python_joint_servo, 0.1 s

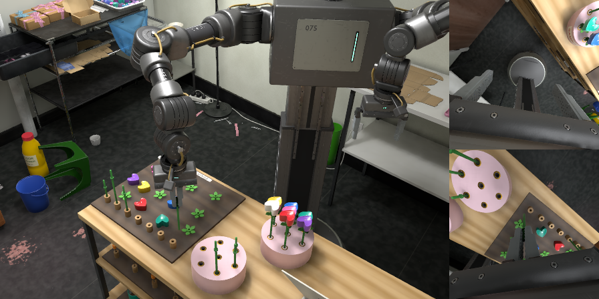R joints 99 45 -115 81 -72 9 -69, 566 -426 205, 0 0 -100, 26 -97 0, 5. L joints 127 14 -120 136 -51 12 -153, 365 130 320, 0 0 -100, 0 -100 0, 110. Torso joints 891. Camera 1430 -232 1043, -80 -6 -60, -7 100 0
right.servo_j([1.721, 0.789, -2.010, 1.408, -1.265, 0.155, -1.211])
right.gripper.move(0.005)
left.servo_j([2.224, 0.247, -2.100, 2.380, -0.891, 0.211, -2.677])
left.gripper.move(0.110)
torso.move(0.891)

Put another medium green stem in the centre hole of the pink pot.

right.servo_j([1.694, 0.613, -1.980, 1.279, -1.277, 0.191, -1.157])
right.gripper.move(0.006)
left.servo_j([2.224, 0.250, -2.101, 2.379, -0.891, 0.211, -2.680])
